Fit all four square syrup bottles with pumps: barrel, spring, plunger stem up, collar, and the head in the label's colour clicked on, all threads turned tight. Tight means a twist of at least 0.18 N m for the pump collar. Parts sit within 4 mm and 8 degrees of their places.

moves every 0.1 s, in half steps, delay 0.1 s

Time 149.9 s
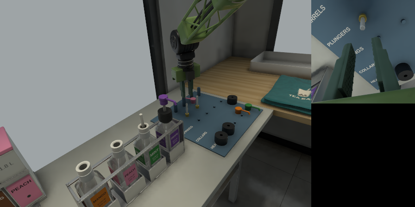C529 R520600432500600499593501537026e555487334

R500498500
R499504502
R497524510
R494548515
R495564513
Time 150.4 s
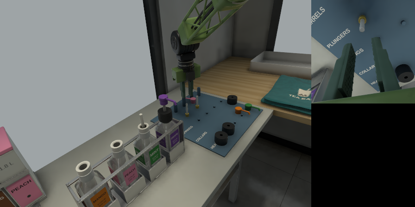C529 R520601433499600500593500536026e555488334

R499566504
R500556500
R500544500
R500524500
hold
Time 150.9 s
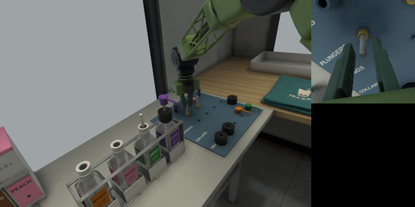C529 R520617434500600500593500536026e553496339

hold
R500498500501500498481
hold
hold
hold
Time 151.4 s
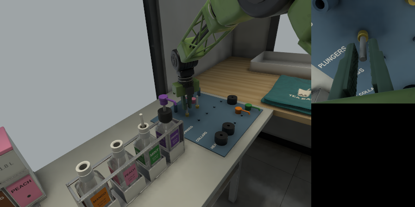C529 R520618434500600500593500537011e552496340

hold
hold
R500500500500500500497
hold
hold
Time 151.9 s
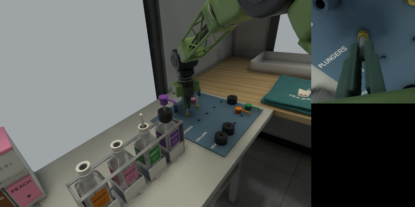C529 R520618434500600500593500537008e552496340

hold
hold
R498476499
R495450495
R484428475500496500500
R469424453498492499500
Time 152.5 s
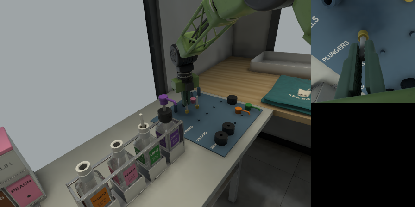C529 R519611433500600500593500537007e553494338

R457418435500488500500
R451416425500488500500
R449418418500488500500
R445420417498488499500
R446422415498488499500
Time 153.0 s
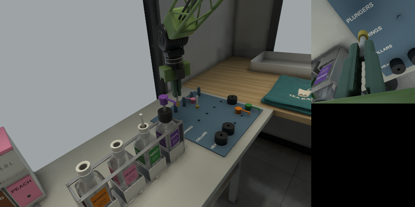C529 R507589415500600501589499546007e549475322

R444426413498488499500
R443430411500488500500
R441434410500488500500
R439440408498488501500
R438446405498488501500
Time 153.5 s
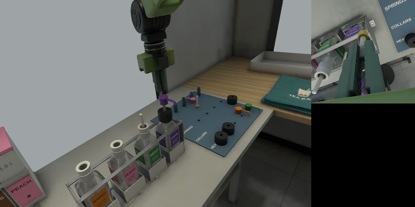C529 R494572393501600501584499555007e544459302

R438452403500490500500
R435458400500490500500
R434468398498488499500
R432480395498488499500
R432496395500488500500
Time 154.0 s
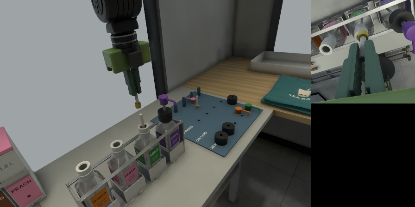C529 R475559364501600500577499564007e540448283

R434510396500488500500
R436528405498488499500
R444538415498490499500
R458540437499492502500
R474532458499494502500
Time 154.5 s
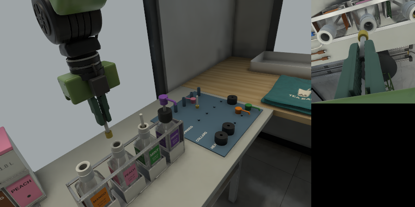C529 R459565339501600500570499572007e532445269

R487518480
hold
hold
hold
R500500500 B500499501
B500499510
